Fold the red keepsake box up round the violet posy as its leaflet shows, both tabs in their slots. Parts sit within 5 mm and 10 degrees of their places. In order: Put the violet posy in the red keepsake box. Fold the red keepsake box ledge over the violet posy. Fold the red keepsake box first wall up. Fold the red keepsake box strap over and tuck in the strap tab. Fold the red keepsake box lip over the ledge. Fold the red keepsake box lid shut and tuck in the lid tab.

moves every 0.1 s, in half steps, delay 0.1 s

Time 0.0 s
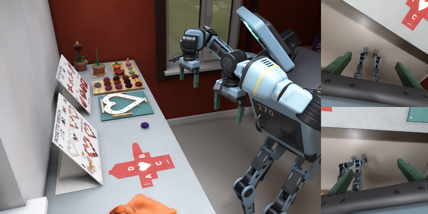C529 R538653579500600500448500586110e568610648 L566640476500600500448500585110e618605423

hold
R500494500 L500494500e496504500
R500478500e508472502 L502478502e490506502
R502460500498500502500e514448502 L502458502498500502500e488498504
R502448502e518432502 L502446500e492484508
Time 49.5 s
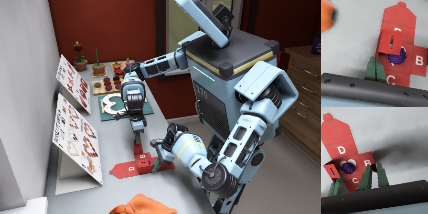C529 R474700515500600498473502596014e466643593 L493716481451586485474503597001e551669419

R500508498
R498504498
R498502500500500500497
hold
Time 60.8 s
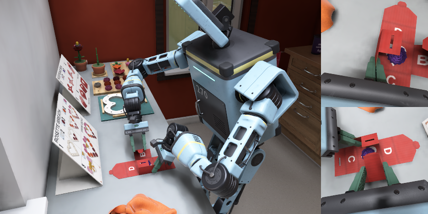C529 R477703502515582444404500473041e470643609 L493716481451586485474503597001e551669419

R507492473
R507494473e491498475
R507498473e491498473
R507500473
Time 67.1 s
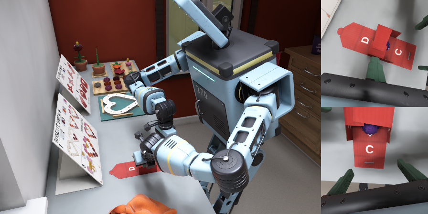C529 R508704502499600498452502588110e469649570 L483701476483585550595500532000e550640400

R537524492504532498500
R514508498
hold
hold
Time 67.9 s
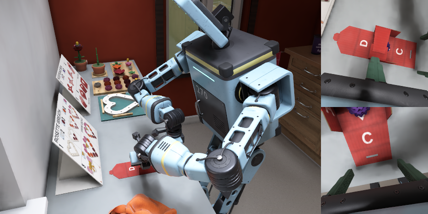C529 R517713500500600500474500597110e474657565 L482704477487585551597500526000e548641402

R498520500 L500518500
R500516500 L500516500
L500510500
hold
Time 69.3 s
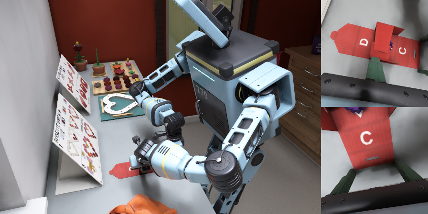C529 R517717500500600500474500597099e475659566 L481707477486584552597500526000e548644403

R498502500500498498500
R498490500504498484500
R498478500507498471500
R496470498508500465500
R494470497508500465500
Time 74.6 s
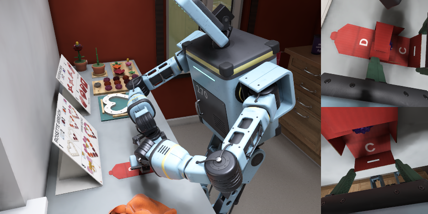C529 R507708498535593509475501597100e472654569 L481708477485584552596501526000e548643403

R473512491489498539500
R475514491489498541500
R479518493489498541500
R481520494489498539500e497492490
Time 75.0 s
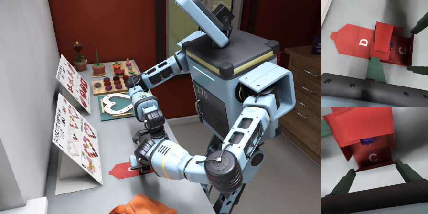C529 R502710497508600502474500597100e470651568 L481708477485584552596501526000e548643403

R483522494489498539500
R486522496492500537500
R494516497493500523500
R498508500497498508507
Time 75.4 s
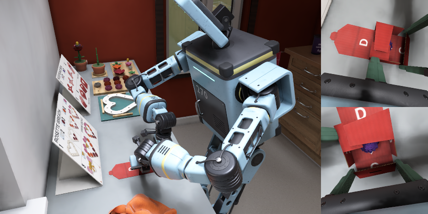C529 R498713496481598495474500597100e471650566 L481708477485584552596501526000e548644403

R502506500498498500500
hold
hold
R502502500
R502494500
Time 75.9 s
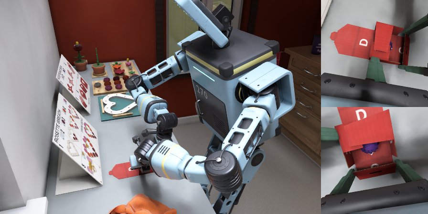C529 R498714496480598494474500597099e471651565 L481708477485584552596501526000e548644403

R502484500
R504476500
R502474500
R500476500
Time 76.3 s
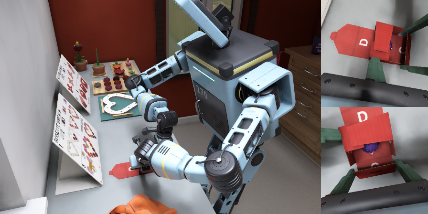C529 R498711496480598494473500596100e470650565 L481708477485584552597501526000e548644403

R496476500
R490478499
R484480496
R480484496e492482499
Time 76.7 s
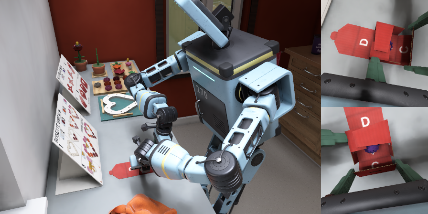C529 R497705495480598494473501596100e469647565 L481708477485584552597501526000e548644403

R476488495500502502500
R474494495499502506500
R473496493499500508500
R471500493497500510500
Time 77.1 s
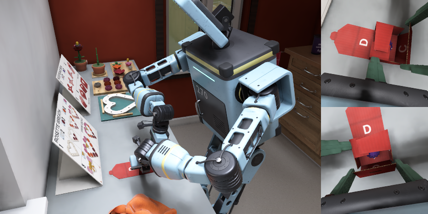C529 R493703494479597494474500596100e468644566 L481708477485584552597501526000e548644403

R471504493495500511500
R473508493494500513500
R477512493496500514500
R486516496
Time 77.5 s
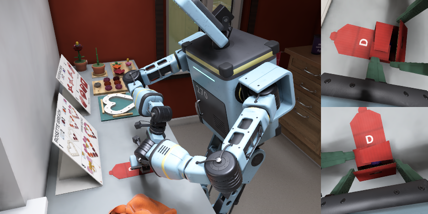C529 R487703493471595492473500596100e468644566 L481708477485584552597501526000e548644403

R494516499
R498512500
hold
hold
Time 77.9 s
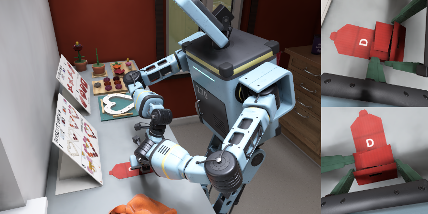C529 R485705492467594491473500596099e468644565 L481708477485584552597501526000e548644403

hold
L503494492500500500500
L504482484502498504500
L505478474506494517500e542488471
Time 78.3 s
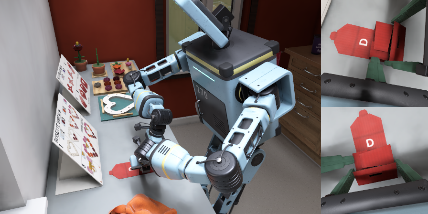C529 R485705492467594491473500596099e468644565 L482707477486584552597500526000e549644402

L512484469511490527500
R500508500502500486500 L518488468514488532500
R500510500505500472500 L523492473514488532514
R502510500508500467500 L538492486513488530500
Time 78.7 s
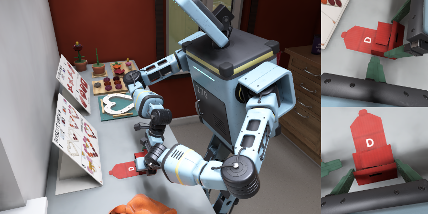C529 R485705492470595492473499596100e468644566 L484703471468576556593515533000e561643395

R502510500508502465500e497500508 L556490507511490525500
R504510500506502464500 L562488534510494519500
R504508500506500466500 L556490555507496513500
R504506500503500478500 L526496568503496506500
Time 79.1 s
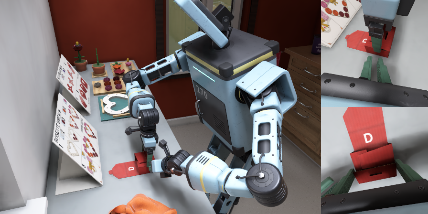C529 R485706492494600499474499597100e467644567 L495701472450564559586529541014e578646391

L498504570
L488514553
L493520527
L499524508
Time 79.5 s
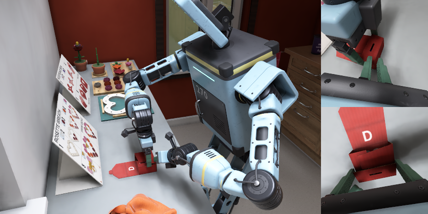C529 R485706492502600501474499596099e468645567 L497701485448561559585531543014e576656396

L500524502
L500518498
L500516496
L498516496498500498500
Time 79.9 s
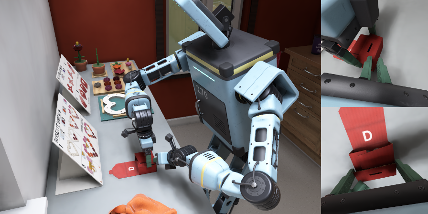C529 R485706492502600502474499597099e468644567 L497704487447560560585531543014e576658397

hold
hold
L500506498
L500498500
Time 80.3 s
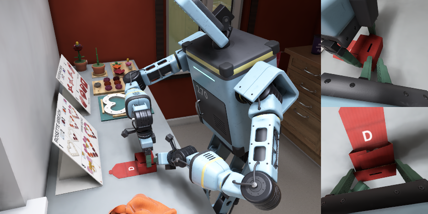C529 R485706492502600502474499597099e468645566 L497704487447559560584532543014e576658397

L494496497
L493494495
L496500496
L498506498
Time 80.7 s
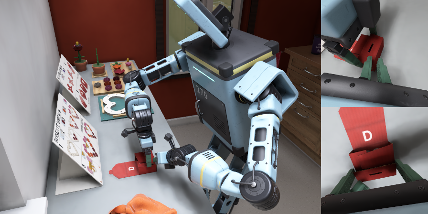C529 R485706492503600502474499597099e468645567 L496703486447561559585531543014e575657397

L500510500
R502506500496500498507 L500512500
hold
hold
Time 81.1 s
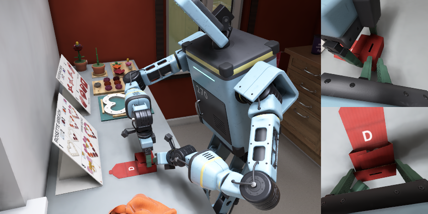C529 R485706492502600502474499597099e468645567 L496704486447560560585531543014e576657397

hold
hold
R502506498496498498511
hold
hold
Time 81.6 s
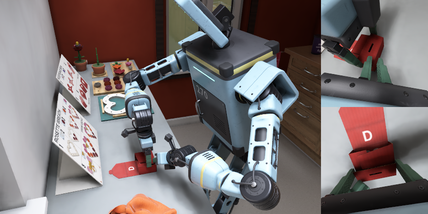C529 R485706492502600502474499597107e468645567 L496704486447560560585531543014e576657397

R502506502
R496496500
R488478497
R477470493
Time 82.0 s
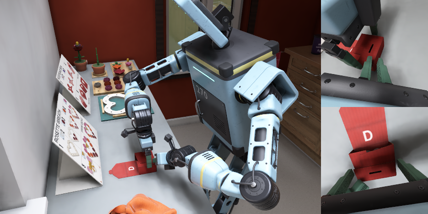C529 R485706492503600501474500596110e468645567 L496704486447560560585531543014e576658397

R461472489
R444480483500500502500
R428492479
R418506476500500504500e500486480
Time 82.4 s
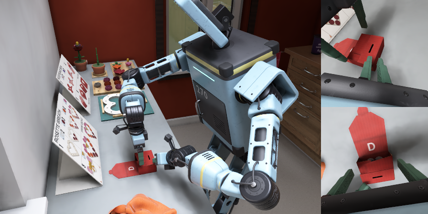C529 R475700490502600500473500596110e467641567 L496704486447561560585531543014e576658397

R416520476e503490476
R420532478
R424544479500500502500
R443540485
